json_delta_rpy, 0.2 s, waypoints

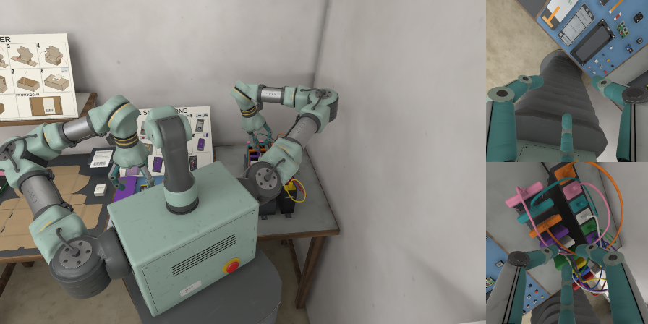R 377 -475 235, -14 -27 -95, -99 -5 16, 31, tips 0 -23 147, 21 12 147, -21 12 147. L 310 24 339, 0 0 -100, 74 -67 0, 81, tips 0 48 146, 42 -24 146, -42 -25 147. Base. Camera -411 144 1002, 62 -43 -66, -55 -83 2

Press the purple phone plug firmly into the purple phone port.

{"right": {"position": {"x": 4.2, "y": -4.6, "z": 0.2}, "rotation": {"roll": -0.1, "pitch": 0.0, "yaw": 0.1}, "thumb": {"thumb_x": 0.0, "thumb_y": -0.1, "thumb_z": 0.0}, "index": {"index_x": 0.2, "index_y": 0.0, "index_z": 0.0}, "middle": {"middle_x": 0.1, "middle_y": -0.2, "middle_z": 0.0}}, "left": {"position": {"x": -0.2, "y": 0.1, "z": 0.0}, "thumb": {"thumb_x": 0.0, "thumb_y": 0.3, "thumb_z": 0.0}, "index": {"index_x": 0.2, "index_y": -0.1, "index_z": 0.4}, "middle": {"middle_x": 0.2, "middle_y": 0.1, "middle_z": 0.4}}, "base": {"forward": 0.0, "left": -0.2, "turn_left": 0.0}}
